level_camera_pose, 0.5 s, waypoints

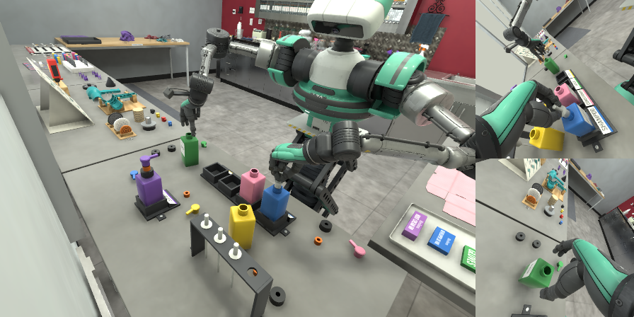R -158 398 831, 2 100 0, -48 1 88, 82, tips 15 -2 124, 24 95 126, 6 96 125, -10 41 66, -21 39 59. L 149 376 520, -12 99 12, 67 17 -72, 0, tips 15 -39 124, 23 -58 125, 6 -50 124, -10 -42 58, -21 -41 53. Base. Camera 561, 4 53 84, 100 -8 0
R461600458502600500452501588082t500500500i500500500m500500500r500500500l500500500 L537594380488599512567517428000t500500500i500500500m500500500r500500500l500500500 B500500500

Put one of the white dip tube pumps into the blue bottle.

Rl501500500 L537599380488599512567517428000t502495499i499504498m500500499r500501501
